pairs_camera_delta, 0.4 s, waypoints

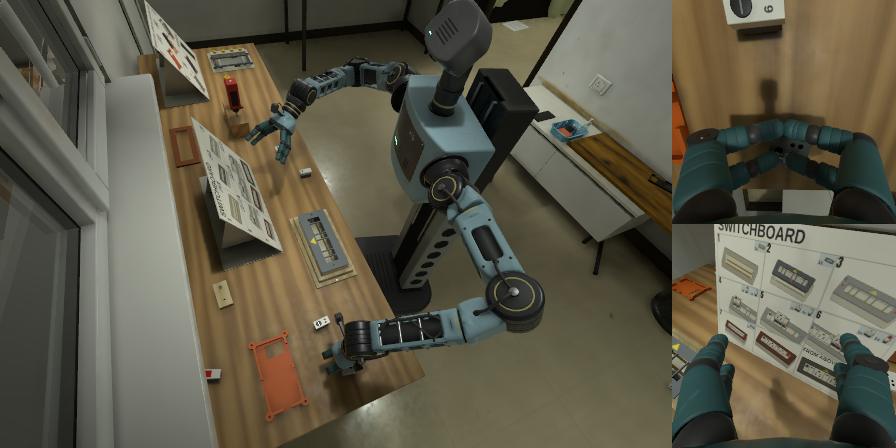R -228 -245 1049, -55 83 1, -79 -53 29, 112, tips 19 -66 131, 19 66 131, -19 66 131, -19 -66 131. L 23 358 860, -13 52 84, 92 -25 30, 0, tips 19 6 108, 19 -7 108, -19 -13 110, -19 9 108. Base. Camera 933, 9 -57 -81

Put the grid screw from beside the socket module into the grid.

R: position x=+0 y=+0 z=+0 thumb thumb_x=+0 thumb_y=+1 thumb_z=+0 index index_x=+0 index_y=-1 index_z=+0 middle middle_x=+0 middle_y=-1 middle_z=+0 ring ring_x=+0 ring_y=+1 ring_z=+1 | L: position x=-9 y=+3 z=-2 rotation rx=+1.9 ry=-11.7 rz=-16.8 thumb thumb_x=+0 thumb_y=-1 thumb_z=-1 index index_x=+0 index_y=+2 index_z=-1 middle middle_x=+0 middle_y=+4 middle_z=-3 ring ring_x=+0 ring_y=-2 ring_z=-1 | base forward=+0 left=+0 turn_left=+0.0
